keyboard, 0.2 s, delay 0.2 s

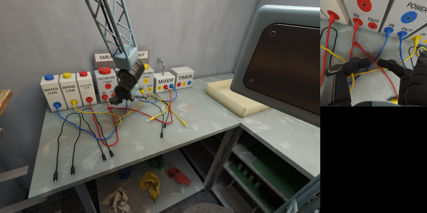R -171 452 700, -27 82 51, 81 -9 58, 18, tips 0 -22 158, 30 124 158, 0 20 160, -30 123 158. Camera 1332, 4 56 83, 100 -7 0

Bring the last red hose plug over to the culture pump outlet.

> d6 r4 s4 i1 q2 x1
